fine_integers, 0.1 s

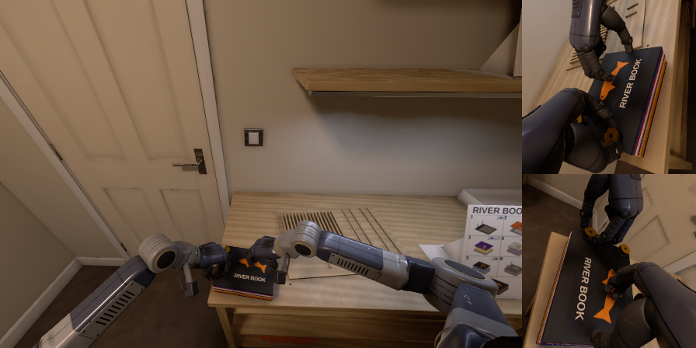R 442 -49 66, 0 0 -100, 56 83 1, 51, tips 15 13 124, 24 81 125, 6 79 125, -10 40 66, -22 39 59. L 433 93 71, 0 1 -100, -53 85 1, 17, tips 16 -31 124, 23 -63 125, 6 -64 124, -10 -42 57, -21 -41 52. Base. Camera 118 -8 666, 82 -9 -57, -11 -99 0
44200,-4924,6569,9127,30026,91,5149,1485,1348,12409,2355,8078,12468,621,7916,12511,-993,3999,6597,-2151,3889,5939,43265,9347,7092,8631,-30202,-200,1728,1587,-3132,12376,2308,-6346,12462,552,-6373,12433,-970,-4203,5682,-2139,-4061,5178,0,0,0

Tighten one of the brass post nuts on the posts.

44104,-5102,5760,9124,30078,-28,5787,1412,858,12434,2355,7982,12486,621,8316,12611,-1007,4008,6552,-2129,3890,5940,43465,9365,6937,1204,-31375,-64,232,1486,-4707,11876,2220,-5775,12324,552,-5732,12209,-1057,-4268,5554,-2109,-4074,5141,-8,-18,1
